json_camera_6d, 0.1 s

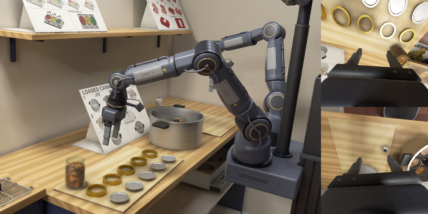R 285 -103 1976, -7 97 25, -33 22 -92, 76. L -184 115 1332, -19 94 29, -28 23 -93, 74. Base. Camera 613, 7 -97 -25
{"right": {"position": [0.285, -0.103, 1.976], "rotation": [0.942, 0.144, -0.304, -0.330, 0.215, -0.919], "gripper": 0.076}, "left": {"position": [-0.184, 0.115, 1.332], "rotation": [0.941, 0.261, -0.213, -0.275, 0.231, -0.933], "gripper": 0.074}, "base": [0.000, 0.000, 0.000]}

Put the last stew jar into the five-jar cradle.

{"right": {"position": [0.285, -0.103, 1.976], "rotation": [0.942, 0.143, -0.304, -0.330, 0.215, -0.919], "gripper": 0.076}, "left": {"position": [-0.219, 0.129, 1.288], "rotation": [0.945, 0.273, -0.182, -0.249, 0.232, -0.940], "gripper": 0.074}, "base": [0.000, 0.000, 0.000]}
